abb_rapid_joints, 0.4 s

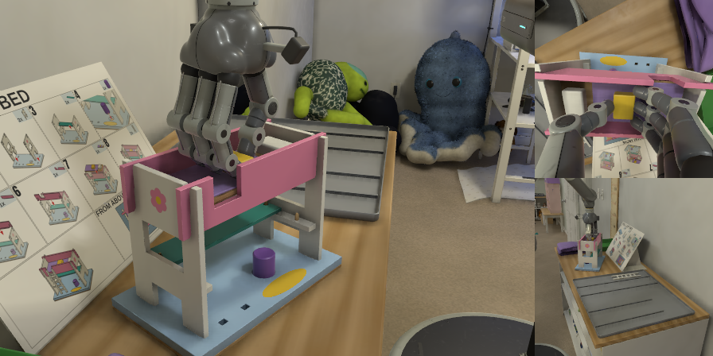R joints -49 50 -17 82 1 58 -48, 569 398 206, 2 0 -100, 50 87 1, 30, tips 0 -28 175, 30 23 177, 0 26 178, -30 23 177. Torso joints 836. Base. Camera 415 999 429, 16 -91 -39, -98 -18 1
MoveAbsJ [-49.4,49.6,-16.8,82.2,0.6,57.7,-47.6], vmax, fine, tool0;
g_MoveTo 30.1;
Set_thumb [0.0,-27.6,175.3];
Set_index [30.3,22.9,177.4];
Set_middle [0.0,25.8,178.1];
Set_ring [-30.3,23.3,177.3];
Set_torso [835.6];
Set_base [0.0,0.0,0.0];

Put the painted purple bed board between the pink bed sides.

MoveAbsJ [-49.1,50.5,-16.5,82.2,1.0,56.6,-47.3], vmax, fine, tool0;
g_MoveTo 15.1;
Set_thumb [0.0,-8.6,168.3];
Set_index [30.3,15.8,175.3];
Set_middle [0.0,11.8,173.3];
Set_ring [-30.3,14.3,174.3];
